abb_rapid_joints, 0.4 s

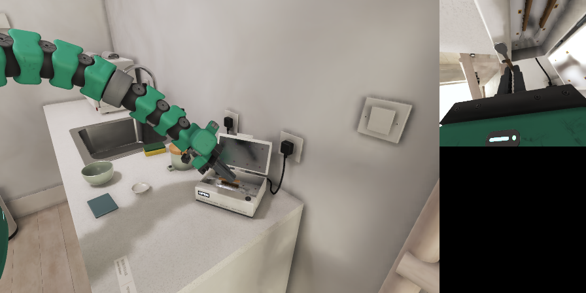R joints 40 13 -36 19 8 7 75, 698 -213 116, 45 -57 -69, 80 60 3, 6. Torso joints 422. Camera 323 -648 509, 54 71 -45, 79 -61 -1
MoveAbsJ [40.0,12.7,-36.0,19.4,7.5,7.4,74.8], vmax, fine, tool0;
g_MoveTo 6.1;
Set_torso [421.6];

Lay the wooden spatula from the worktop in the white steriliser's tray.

MoveAbsJ [44.6,17.3,-33.4,13.1,-11.0,14.6,87.6], vmax, fine, tool0;
g_MoveTo 0.3;
